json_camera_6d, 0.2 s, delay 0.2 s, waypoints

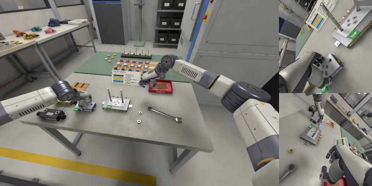R 51 -29 676, 0 73 68, -95 -21 23, 16, tips 17 26 106, 17 69 107, 6 44 74, -10 40 66, -21 39 60. L -344 81 661, -25 74 62, -23 58 -78, 50, tips 16 -17 124, 21 -82 125, 4 -81 125, -13 -79 122, -27 -77 109. Base. Head -2 43. Camera 533, 0 -73 -68
{"right": {"position": [0.051, -0.029, 0.676], "rotation": [-0.309, 0.650, -0.694, -0.951, -0.209, 0.227], "gripper": 0.016, "thumb": [0.017, 0.026, 0.106], "index": [0.017, 0.069, 0.107], "middle": [0.006, 0.044, 0.074], "ring": [-0.010, 0.040, 0.066], "little": [-0.021, 0.039, 0.060]}, "left": {"position": [-0.344, 0.081, 0.661], "rotation": [0.941, 0.336, -0.030, -0.231, 0.576, -0.784], "gripper": 0.050, "thumb": [0.016, -0.017, 0.124], "index": [0.021, -0.082, 0.125], "middle": [0.004, -0.081, 0.125], "ring": [-0.013, -0.079, 0.122], "little": [-0.027, -0.077, 0.109]}, "base": [0.000, 0.000, 0.000], "head": [-0.043, 0.749]}

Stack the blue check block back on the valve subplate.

{"right": {"position": [0.051, -0.029, 0.675], "rotation": [-0.309, 0.651, -0.694, -0.951, -0.210, 0.226], "gripper": 0.016, "thumb": [0.017, 0.025, 0.106], "index": [0.017, 0.068, 0.107], "middle": [0.006, 0.044, 0.074], "ring": [-0.010, 0.040, 0.065], "little": [-0.021, 0.039, 0.059]}, "left": {"position": [-0.344, 0.072, 0.653], "rotation": [0.940, 0.340, -0.031, -0.234, 0.576, -0.783], "gripper": 0.036, "thumb": [0.018, -0.055, 0.112], "index": [0.020, -0.057, 0.120], "middle": [0.004, -0.068, 0.122], "ring": [-0.013, -0.073, 0.121], "little": [-0.027, -0.075, 0.109]}, "base": [0.000, 0.000, 0.000], "head": [-0.043, 0.749]}
